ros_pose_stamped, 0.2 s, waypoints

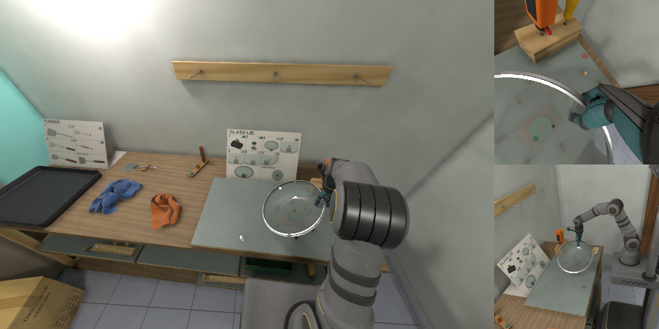R 459 -80 163, -3 52 -85, 4 -85 -52, 0, tips 12 39 103, 19 50 104, 6 49 104. Base. Camera 23 167 747, 74 8 -67, 11 -99 0
pose: {position: {x: 0.4589, y: -0.0800, z: 0.1628}, orientation: {x: -0.962, y: -0.024, z: 0.006, w: 0.272}}
gripper: {position: 0.0000}
thumb: {thumb_x: 0.0119, thumb_y: 0.0393, thumb_z: 0.1025}
index: {index_x: 0.0186, index_y: 0.0501, index_z: 0.1037}
middle: {middle_x: 0.0056, middle_y: 0.0493, middle_z: 0.1038}
base: {forward: 0.0000, left: 0.0000, turn_left: 0.000}

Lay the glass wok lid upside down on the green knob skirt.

pose: {position: {x: 0.4590, y: -0.0911, z: 0.1449}, orientation: {x: -0.955, y: -0.024, z: 0.008, w: 0.297}}
thumb: {thumb_x: 0.0129, thumb_y: 0.0604, thumb_z: 0.0905}
index: {index_x: 0.0180, index_y: 0.0383, index_z: 0.0992}
middle: {middle_x: 0.0050, middle_y: 0.0375, middle_z: 0.0969}
